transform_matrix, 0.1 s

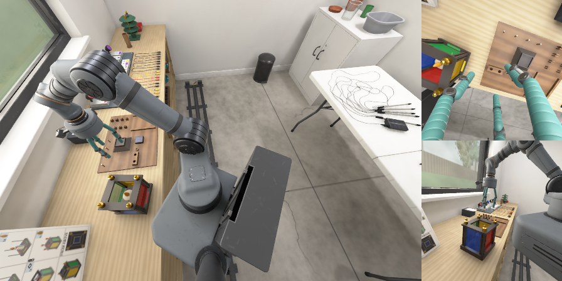R 545 -11 215, -2 0 -100, 100 7 -2, 84. Base. Camera -30 107 838, 23 -48 -85, -90 -43 0
matrix: -0.068 0.997 -0.021 0.545 0.998 0.068 0.005 -0.011 0.006 -0.021 -1.000 0.215; gripper: 0.084
base: 0.000 0.000 0.000

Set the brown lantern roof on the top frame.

matrix: -0.141 0.990 -0.006 0.590 0.990 0.141 0.001 -0.043 0.002 -0.006 -1.000 0.195
